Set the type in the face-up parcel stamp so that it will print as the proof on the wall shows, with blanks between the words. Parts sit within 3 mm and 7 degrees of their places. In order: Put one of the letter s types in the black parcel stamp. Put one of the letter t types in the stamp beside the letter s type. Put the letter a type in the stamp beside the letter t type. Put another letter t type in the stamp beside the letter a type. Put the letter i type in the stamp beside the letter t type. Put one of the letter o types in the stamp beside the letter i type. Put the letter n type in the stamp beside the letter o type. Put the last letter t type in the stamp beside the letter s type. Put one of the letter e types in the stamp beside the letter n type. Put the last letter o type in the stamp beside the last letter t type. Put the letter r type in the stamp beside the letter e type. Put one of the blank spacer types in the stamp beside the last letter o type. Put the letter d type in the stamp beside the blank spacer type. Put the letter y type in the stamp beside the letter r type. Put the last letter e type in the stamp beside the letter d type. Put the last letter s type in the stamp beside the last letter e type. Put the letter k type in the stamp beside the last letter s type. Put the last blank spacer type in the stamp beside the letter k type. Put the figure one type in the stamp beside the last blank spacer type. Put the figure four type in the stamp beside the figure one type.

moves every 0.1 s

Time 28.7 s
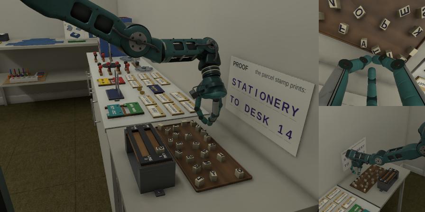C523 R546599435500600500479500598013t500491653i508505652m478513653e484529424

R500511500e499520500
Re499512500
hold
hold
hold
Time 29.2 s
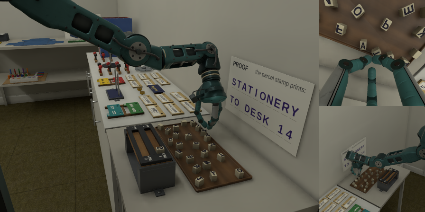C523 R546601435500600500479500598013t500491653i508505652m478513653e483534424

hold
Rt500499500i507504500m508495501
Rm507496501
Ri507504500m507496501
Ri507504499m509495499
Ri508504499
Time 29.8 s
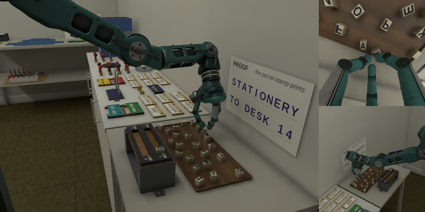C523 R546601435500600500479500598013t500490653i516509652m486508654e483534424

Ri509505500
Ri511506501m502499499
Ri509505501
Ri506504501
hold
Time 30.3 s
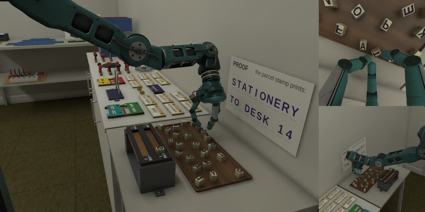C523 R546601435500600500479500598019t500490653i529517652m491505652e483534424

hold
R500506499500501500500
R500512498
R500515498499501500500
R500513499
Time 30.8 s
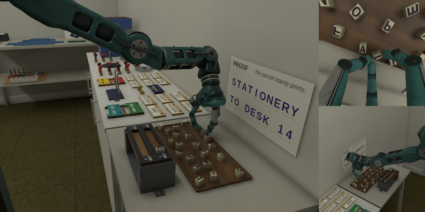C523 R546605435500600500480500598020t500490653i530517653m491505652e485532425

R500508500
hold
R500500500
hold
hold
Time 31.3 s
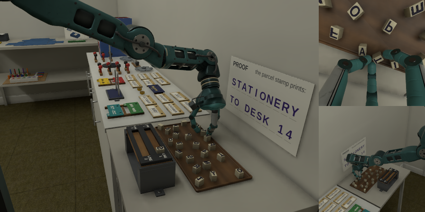C523 R546607435500600499480501598020t500490653i530517653m491505652e486530425

Rt500502499i496498500m501499500
hold
Rt500501500i496498500
Ri496498500
Ri496498500
Rt500501500i496498500m501499500
Rt500502499i495497499m502499499
Ri494497499m503498499
Rt500502498i494496498m504498499
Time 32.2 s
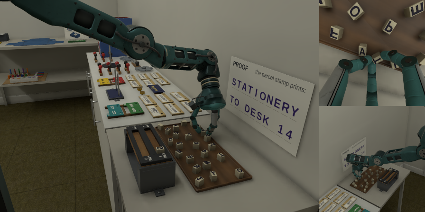C523 R546607435500600499480501598014t500491653i525514654m492504653e486530425

Ri493496497
Rm504497498
hold
R500499500
R500495500
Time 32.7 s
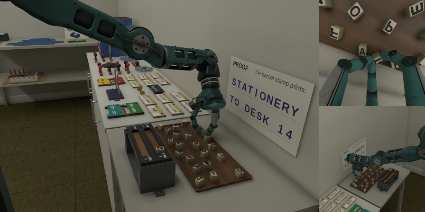C523 R546607435500600499480501598014t500491652i525514653m493504653e486530425

R500490499
R499486498501499500500
R497482495501498501500
R493481488501496502500
R489482480501494503500
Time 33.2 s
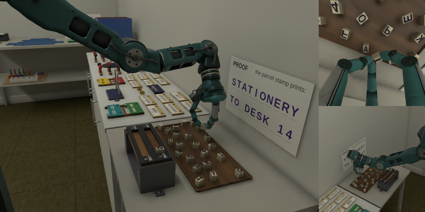C523 R544599431498600501476499597014t500491652i525514653m493504653e481539422

R484484471502491503500
R481485466502489502500
R477484463502488500500
R474483463502488498500
R472480463502488496500
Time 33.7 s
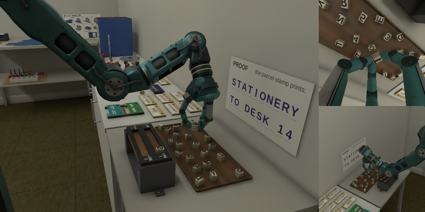C523 R533590414498600504457496590014t500491652i525514653m493504653e470555410

R471478463502487494500
R468475462502486492500
R465475459501486491500
R461479458500485490500
R458486460498485490500
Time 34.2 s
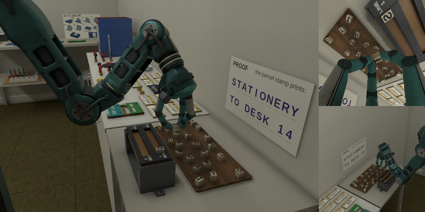C523 R515579393512599507436502577014t500491652i525514653m493504653e452568398

R461499467498487492500
R470509476499490493500
R482514486500494496500
R493513495
R499508499
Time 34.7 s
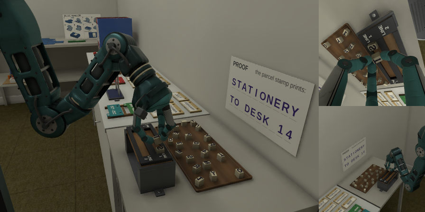C523 R504583384519598508427509568014t500491652i525514653m493504653e433574392

hold
hold
R500500500
R500501500
R500504499501499500500
R500506499502499500500
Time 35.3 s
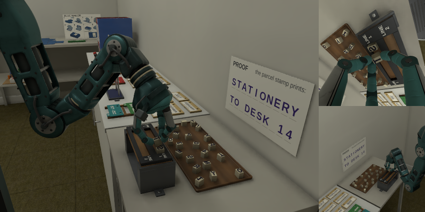C523 R504584384519598509427508568014t500491652i525514653m493504653e432574392

R500506499
hold
R499502499499500501500
R499501499499500504500
R503503500496500512500
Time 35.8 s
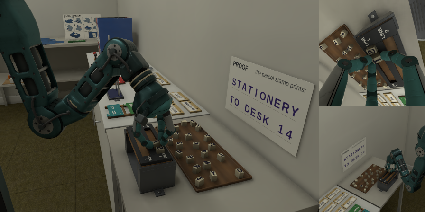C523 R504586384517598509426507567014t500491652i525514653m493504653e431574392

R506504500494500518500t500501500i496498499m500500499
R506504500496500514500t500501501i495497499
R503503498t500503500m500500499
R501502497t500504500i494496498
R500501496i493496498m502499499
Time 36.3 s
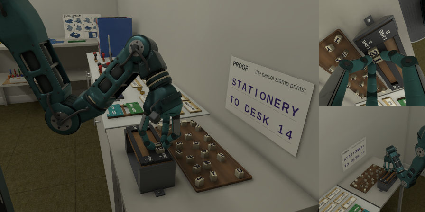C523 R505588383500600504426497567014t500492653i525514653m492505653e442572392

Rt500503499m503498499
hold
hold
Rt500497499i504502499m499501499
Ri503502499m497502500
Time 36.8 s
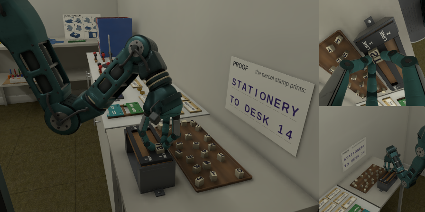C523 R506588382500600504426497567015t500492653i525515653m492505653e442572392

Ri503502499
Rt500498499i505503500m498501500
Rt500499500i503502501m501500500
Rt500501500
Ri500500501m502499500
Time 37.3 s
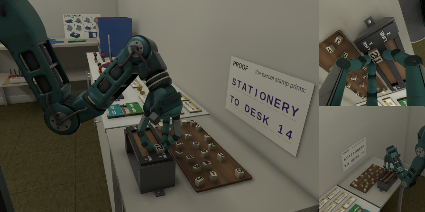C523 R505588382500600504426497567021t500489652i530517653m490506653e442572392

Rt500501500i499499501
hold
Ri499499501
hold
Ri500500501
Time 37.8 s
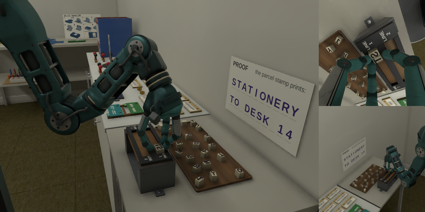C523 R505588382500600504426497568019t500490652i529517654m491505653e442572392

hold
R501500500i501501500
R501491500i502501499
R503480502499501500500i502501498
R513475510499504501500i501500499
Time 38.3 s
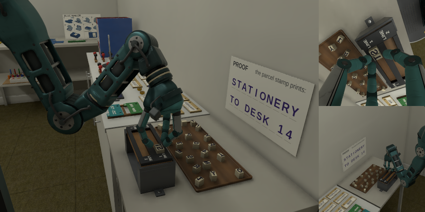C523 R506584382500600503427498568020t500490652i530517653m491505652e445571392

R527480520499509502500
R540494531499514503500
R547509540499517504500
R546520546499520504500
R542524547499521503500
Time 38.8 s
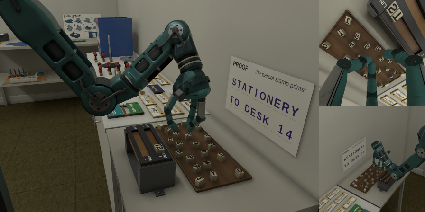C523 R525583399494600502446495584020t500490652i531518653m491505652e464561402

R537524545498520501500
R534522543498519500500
R530519542498518498500
R527516541498517496500
R521514534499514495500
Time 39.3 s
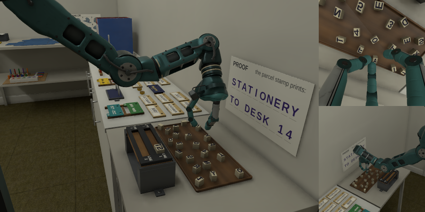C523 R542594421495600500477499597020t500490652i531518653m491505652e479544415

R515513526499511495500
R508511515500507496500
R503509507
R501506501
R501502500500501500500
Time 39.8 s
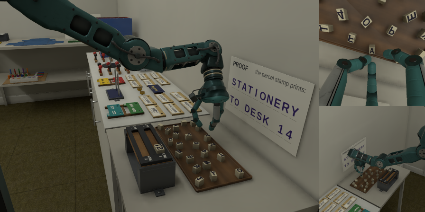C523 R546599429500600499488501599020t500490652i531518653m491505652e483537421

hold
R500500500
Ri491495500m493504500
Ri493496502
Ri493496502m493504499
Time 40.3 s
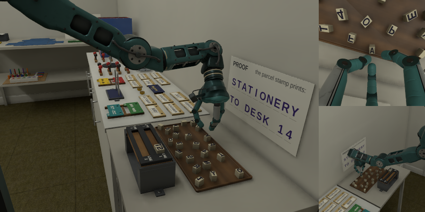C523 R546599429500600499488501599020t500490652i525515653m487508652e484536421

Ri493496501m493504499
Ri492495500m492505500
Ri490494499m490506501
Ri490494498m489506501
hold
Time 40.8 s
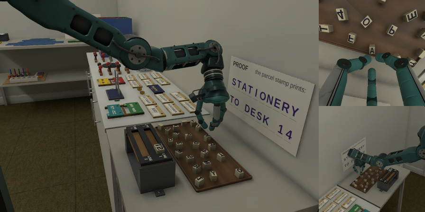C523 R546599429500600499488501599020t500490652i513508654m475515652e484536421

hold
Ri498499499
hold
hold
R492504494
R485508488501501500500
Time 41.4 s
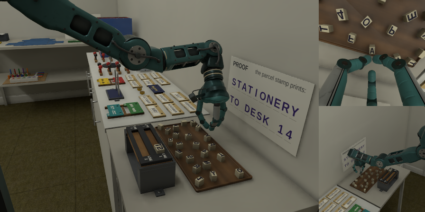C523 R546599428500600499488501599020t500490652i509505652m470517653e483538420

R485513488
R492515494
R497516499
R499514500
R500508500
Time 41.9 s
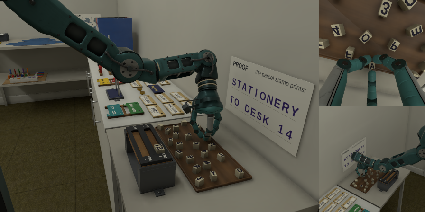C523 R541606425500600500489500599020t500490652i509505652m470517653e478545417

hold
hold
R500499500
Rt500502500i498499500m504498500
hold
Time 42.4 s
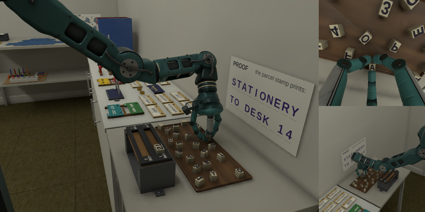C523 R541607425500600500489500599019t500490652i509505652m471517653e478545417

hold
Rm504498500
hold
Rm503498501
Rt500501500i498499500m503498501
Ri497498500m504498500
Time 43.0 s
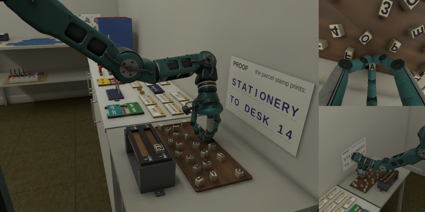C523 R541607425500600500489500599015t500491653i508505653m474515654e478545417

Rt500502499i496498499m506496498
Ri496498498m507496498
hold
hold
R500498500
R500493500e501491501
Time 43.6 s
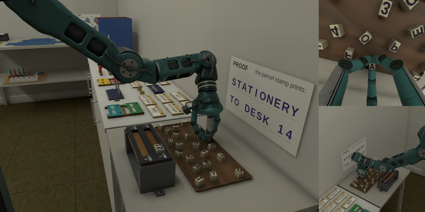C523 R541607425500600500489500599014t500491653i507504653m475514654e478545417

R500485500e501482501
R500477500e501476501
R499472500e500476500
R500470500e500476500
R500473500e501476500
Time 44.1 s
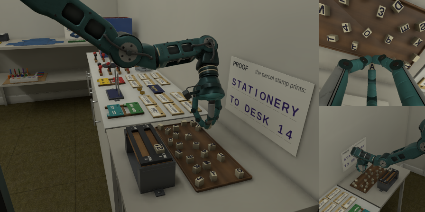C523 R541594425500600500489500599014t500491653i507504653m475514654e478534417

R500476500e501476500
R500477500e501476500
R500478500e501476500
R500481500e501476500
R499488500e501482500
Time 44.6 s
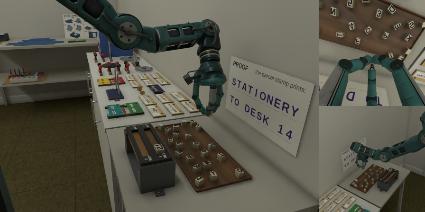C523 R541582425500600500489500599014t500491653i507504653m475514654e478521417

R500496500e501492500
hold
hold
hold
hold
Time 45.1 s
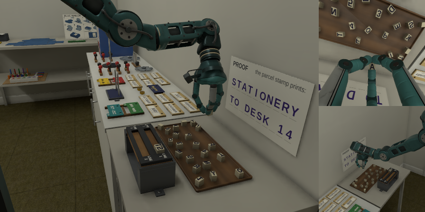C523 R541582425500600500489500599014t500491653i507504653m475514654e479519417

R499500498501504499500
R498502496502509497500
R497507493504519494500
R497512489506528491500
R497518486510538489500
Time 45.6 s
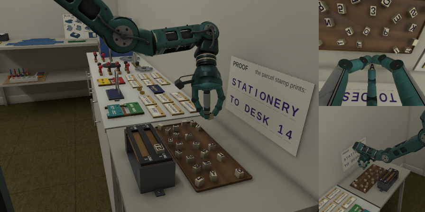C523 R541586422512599505520492598014t500491653i507504653m475514654e476523414

R496520484513544489500
R496520483515548490500
R497518483517549490500
R496515484518549492500
R495511485519549493500
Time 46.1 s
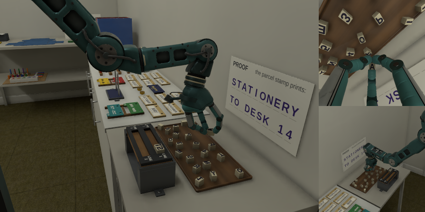C523 R539595414537592512582462543014t500491653i507504653m475514654e469533403

R494505486520549495500
R491499485521549497500
R488490484522548500500
R483484484522548502500
R478478482522548505500
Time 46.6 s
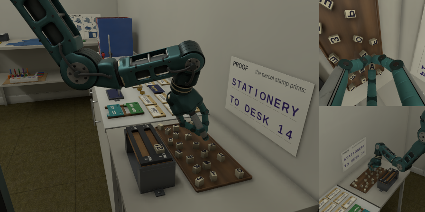C523 R533591406548587508578461451014t500491653i507504653m475514654e456541393

R473475480523547508500
R468472478522547511500
R464473476520547513500
R460478475518546516500
R458485475516545518500
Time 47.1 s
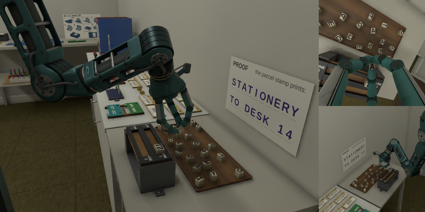C523 R515578393532594506516500401014t500491653i507504653m475514654e441547387

R461498478512538518500
R469511484508529515500
R481517491504517509500
R492515496501507504500
R498509499
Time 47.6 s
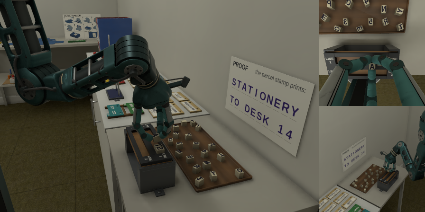C523 R503583387517598507479510403014t500491653i507504653m475514654e431549387

hold
hold
hold
R500503500499500499500
R500505501498500498500
R500505501
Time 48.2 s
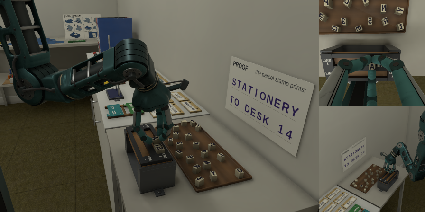C523 R503585388518598505479509403014t500491653i507504653m475514654e430549388

R500503500
R499502499499500502500
R499502499499500505500
R503502500497500512500
R506503501494500517500
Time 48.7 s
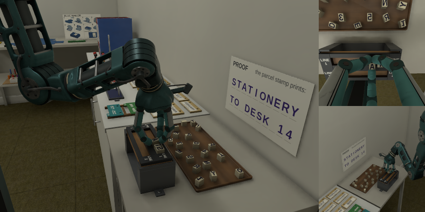C523 R503586387507600501479503402014t500491653i507504653m475514654e433549387

R506504500495500513500
R504503498
R501502496500501501500
R501501496
R501501497500500500500
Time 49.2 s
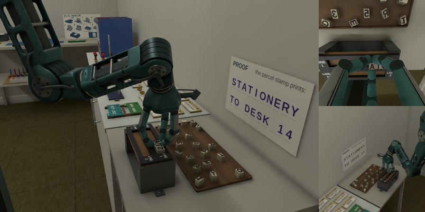C523 R505588386499600498478498402014t500491653i507504653m475514654e440547386

R501501499
hold
hold
Rt500498500i503502500m496502500
Rt500497500
Rt500496500i503502500m496502500
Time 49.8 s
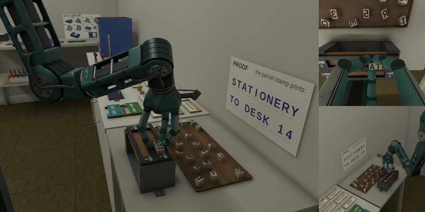C523 R505588386499600498478498402018t500490652i509505653m473516654e440547386

Rt500498500i501501500m495503500
Rt500501500i499500500
hold
Rm499500501
Rt500501500m503498501
